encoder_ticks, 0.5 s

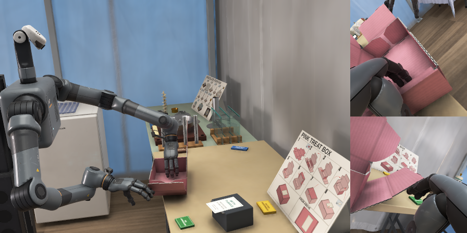R joints 1 45 -63 110 -53 -81 122, 451 -182 820, 58 -10 -81, 67 -50 55, 96, tips 17 -11 122, 29 103 125, 6 105 124, -18 105 121. L joints 59 37 -68 66 105 -61 -72, 604 102 802, 3 6 -100, 14 99 6, 71, tips 17 -4 124, 28 -90 125, 6 -93 125, -16 -90 121. Torso joints 682. Base. Camera 432 -1597 1562, 12 95 -28, 99 -14 -6
2062,2557,1326,3301,1447,1123,3432,96,17,-11,122,29,103,125,6,105,124,-18,105,121,2715,2473,1275,2799,3246,1359,1228,71,17,-4,124,28,-90,125,6,-93,125,-16,-90,121,682,0,0,2048

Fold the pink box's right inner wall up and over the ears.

2118,2594,1365,3375,1564,1275,3426,96,17,-10,122,30,107,123,6,106,125,-18,105,121,2717,2459,1260,2775,3233,1353,1230,68,17,-5,124,28,-89,125,6,-86,126,-16,-91,121,681,0,0,2048
